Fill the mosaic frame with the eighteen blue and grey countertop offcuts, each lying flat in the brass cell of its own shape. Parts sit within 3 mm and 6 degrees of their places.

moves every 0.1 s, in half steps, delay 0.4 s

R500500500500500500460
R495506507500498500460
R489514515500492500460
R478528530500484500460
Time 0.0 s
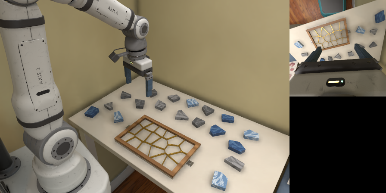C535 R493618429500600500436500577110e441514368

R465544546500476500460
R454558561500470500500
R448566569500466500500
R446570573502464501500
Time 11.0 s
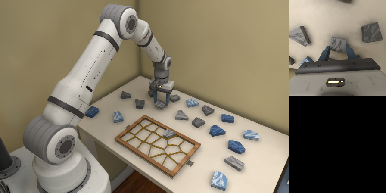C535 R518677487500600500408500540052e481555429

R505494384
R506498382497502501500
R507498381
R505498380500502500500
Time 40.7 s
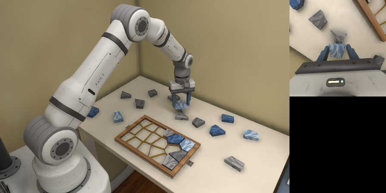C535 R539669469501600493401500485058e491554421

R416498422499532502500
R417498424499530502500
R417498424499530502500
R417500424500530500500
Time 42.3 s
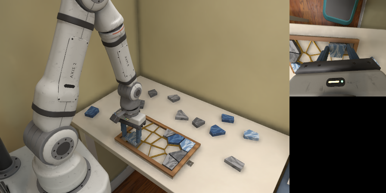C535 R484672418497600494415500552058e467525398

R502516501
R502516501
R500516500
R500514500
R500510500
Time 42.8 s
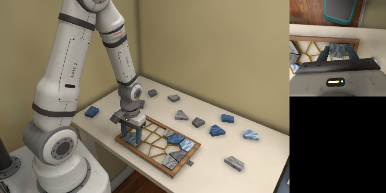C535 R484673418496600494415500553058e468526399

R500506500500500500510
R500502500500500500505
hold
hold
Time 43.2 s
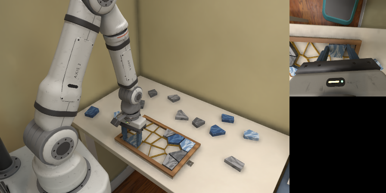C535 R484676418496600494415500553058e471529402

R500498500
R500488500
R499480502
R496478514
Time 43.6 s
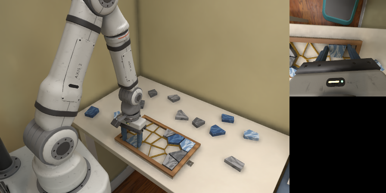C535 R484677418496600494415500553063e471529403

R494480533500496500507
R493484560500492500500
R490490583501488498500
R486494601503484499500
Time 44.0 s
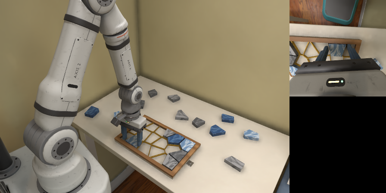C535 R484675418496600494415500553063e470528401

R484498611503484499500
R484500615503484499500
R483500617503484499500
R483500617504484500500
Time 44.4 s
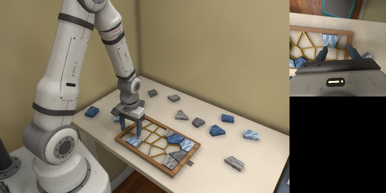C535 R483672430498600494412501548070e465528404

R484500615504482500500
R484500615503482499500
R485500618503484499500
R486502616504484502500
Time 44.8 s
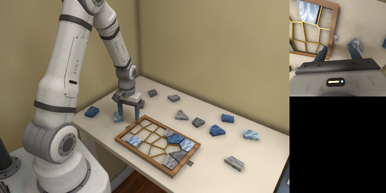C535 R479671455499600495407501537070e461533415

R485504614504484502500
R485508605504484500500
R486510592504486500500
R492508568503490499500
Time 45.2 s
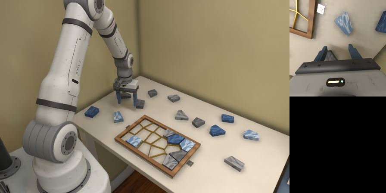C535 R476671481500600497403501524070e458541427

R497506542
R496504518502498501500
hold
hold
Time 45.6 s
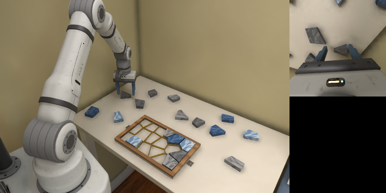C535 R472673503500600499401500513070e456552438

hold
R502508501
R502516501
R500518500
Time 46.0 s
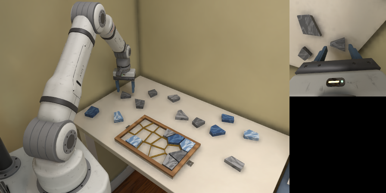C535 R471674509500600500401500510070e456555441

R498518499
R498514499
R500508500
R500504500
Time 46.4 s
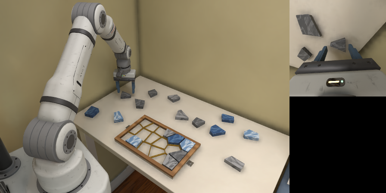C535 R472675509500600500401500510070e456556441

R500502500501500498460
R500500500501500498460
R500500500500500500460
R500500500500500500460
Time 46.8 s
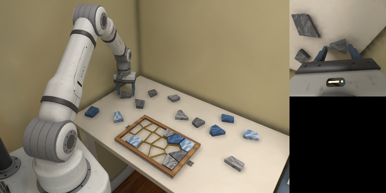C535 R472678509500600500401500510070e456558443

R500500500500500500490
R500500500500500500490
R500498500500500500490
R500490500
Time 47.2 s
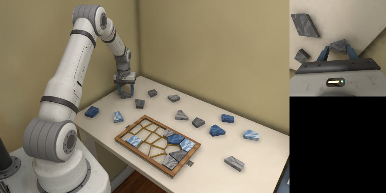C535 R471679509500600500401500510056e456558443

R502478496
R506468485500496500500
R511464470500492500500
R520468445500486500500
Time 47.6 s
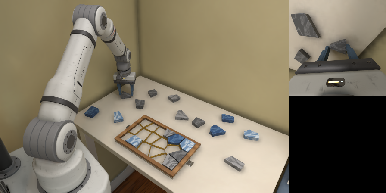C535 R472679509500600500401500510055e456558443

R527474423500480500500
R536484402499476502500
R540492393497474501500
R541498391498472499500
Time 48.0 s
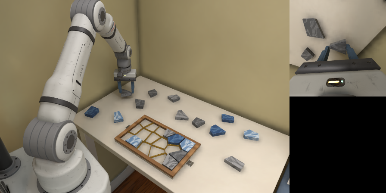C535 R473672505500600500400500506055e456553439

R539498391500472500500
R539498391500472500500
R542498390498472499500
R542498390498472499500
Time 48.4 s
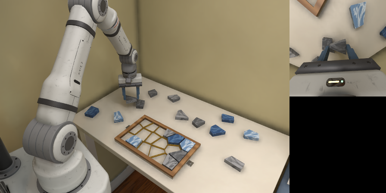C535 R482669484500600500401500487055e460542428

R541498391498472499500
R539500391498472499500
R541500391500472500500
R542498390500472500500
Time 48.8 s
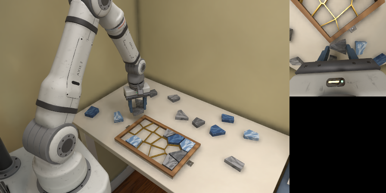C535 R491669460500600501406500466055e465535416

R542498390498472499500
R541500391498472499500
R541502391498472499500
R540506400498474499500
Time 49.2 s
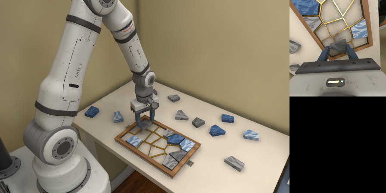C535 R500669436500600501415500447055e471530404

R534508412498478499500
R524510436500484500500
R516508459500490500500
R509504480
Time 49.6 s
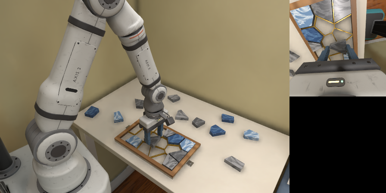C535 R508670412500600501428500431055e477527391

R504500495
hold
hold
R500504500
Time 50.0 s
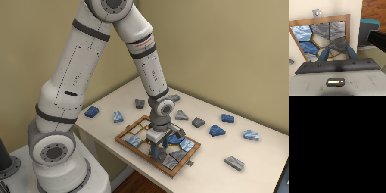C535 R513672400500600501436500423055e482527384

R500510500
R500514500
R500516500
R500516500
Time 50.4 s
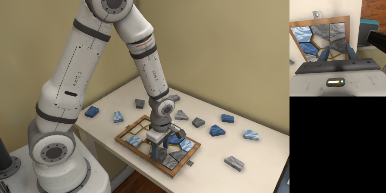C535 R513672400500600500436500423055e482527384

R500514500
R500510500
R500506500500498500510
R500500500500498500506
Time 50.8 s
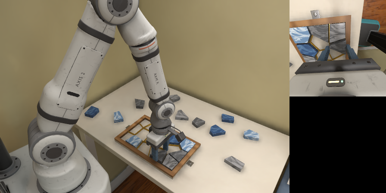C535 R513675400500600500436500424055e485529385

hold
hold
hold
R500490500
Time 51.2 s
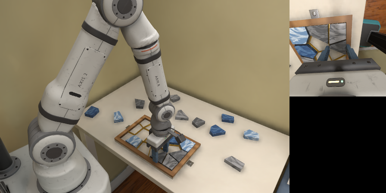C535 R513677400500600500436500423055e487531386

R501480503
R509478510
R523480523498500499504
R543486545
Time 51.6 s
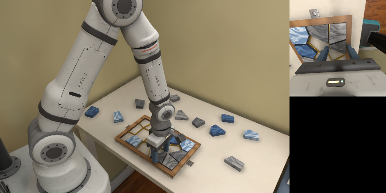C535 R513677400500600500436500423061e487531386

R560490563
R571494577
R579498585
R583500589
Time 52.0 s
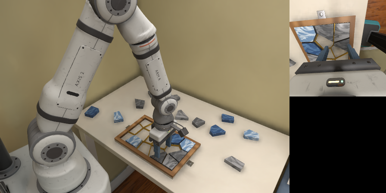C535 R517672403500600500436500423062e484529386

R584500587
R582502586
R580504586
R576508581
